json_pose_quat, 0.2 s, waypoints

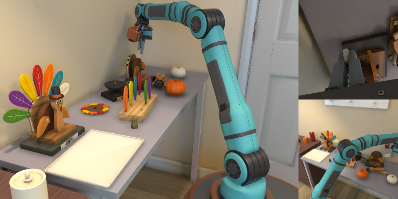R 701 -531 139, 0 21 -98, -100 0 0, 4. Base. Camera 109 1137 556, 28 -88 -37, -95 -31 2
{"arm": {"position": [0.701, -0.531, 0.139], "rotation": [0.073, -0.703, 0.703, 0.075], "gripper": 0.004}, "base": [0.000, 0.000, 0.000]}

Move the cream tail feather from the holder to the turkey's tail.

{"arm": {"rotation": [0.073, -0.704, 0.703, 0.077], "gripper": 0.016}}
